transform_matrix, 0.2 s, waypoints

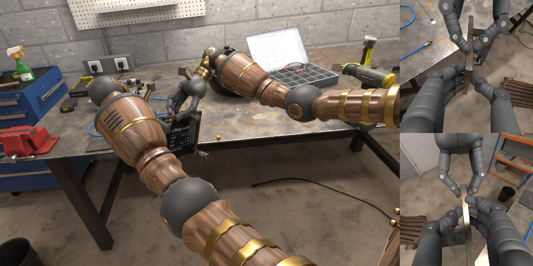R 751 -104 199, 2 83 -55, 100 3 7, 7, tips 0 -14 144, 23 6 146, 0 10 146, -23 5 146. L 745 -38 184, 7 -59 -80, -99 -11 -1, 7, tips 0 14 145, 23 -5 145, 0 -10 147, -23 -9 147. Camera 197 307 596, 61 -55 -57, -72 -69 -10
right matrix: -0.077 0.997 0.019 0.751 0.553 0.027 0.833 -0.104 0.829 0.075 -0.554 0.199; gripper: 0.007; thumb: 0.000 -0.014 0.144; index: 0.023 0.006 0.146; middle: 0.000 0.010 0.146; ring: -0.023 0.005 0.146
left matrix: 0.079 -0.994 0.072 0.745 -0.798 -0.106 -0.593 -0.038 0.597 -0.010 -0.802 0.184; gripper: 0.007; thumb: 0.000 0.014 0.145; index: 0.023 -0.005 0.145; middle: 0.000 -0.010 0.147; ring: -0.023 -0.009 0.147

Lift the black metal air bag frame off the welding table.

right matrix: -0.079 0.997 0.019 0.750 0.554 0.028 0.832 -0.106 0.829 0.076 -0.555 0.200; gripper: 0.000; thumb: 0.000 0.003 0.136; index: 0.023 0.002 0.144; middle: 0.000 -0.007 0.137; ring: -0.023 0.000 0.144
left matrix: 0.079 -0.994 0.070 0.744 -0.796 -0.106 -0.596 -0.040 0.600 -0.009 -0.800 0.186; gripper: 0.000; thumb: 0.000 -0.009 0.132; index: 0.023 0.004 0.140; middle: 0.000 0.003 0.141; ring: -0.023 0.004 0.141
